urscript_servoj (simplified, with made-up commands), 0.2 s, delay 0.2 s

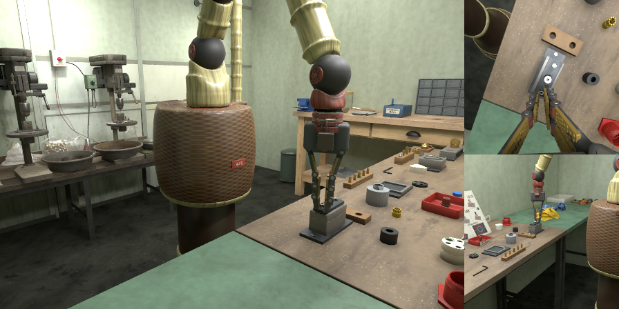R joints 10 29 36 86 0 29 49, 598 -99 906, 0 0 -100, 86 51 0, 9. Torso joints 341. Base. Camera 963 -682 1174, -74 63 -23, 65 76 -1
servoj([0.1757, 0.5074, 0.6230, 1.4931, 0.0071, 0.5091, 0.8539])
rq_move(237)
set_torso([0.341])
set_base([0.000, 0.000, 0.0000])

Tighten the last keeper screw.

servoj([0.1777, 0.4978, 0.6283, 1.5040, 0.0008, 0.5029, 1.4602])
rq_move(242)
set_base([0.000, 0.000, -0.0002])
